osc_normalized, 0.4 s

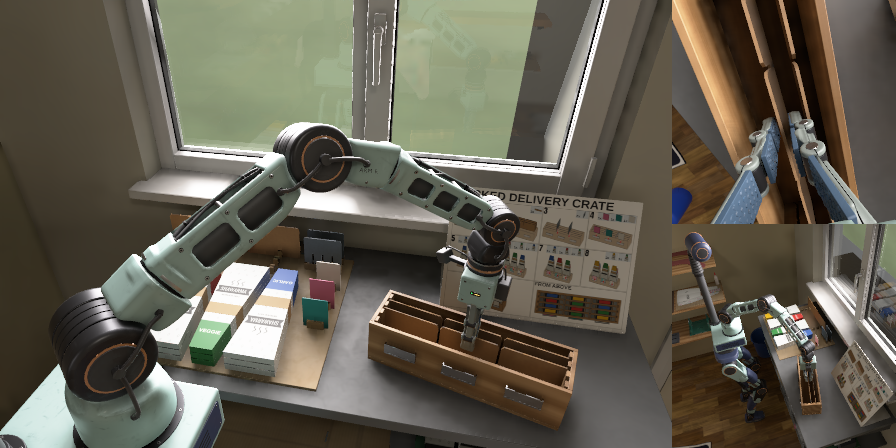R 411 -492 103, 0 0 -100, 97 -26 0, 14. Base. Camera -342 -384 846, 82 18 -55, 21 -98 -1

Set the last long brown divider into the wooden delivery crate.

[0.042, 0.091, 0.302, 0.002, 0.000, 0.012, 0.80, 0.000, 0.000, 0.000]
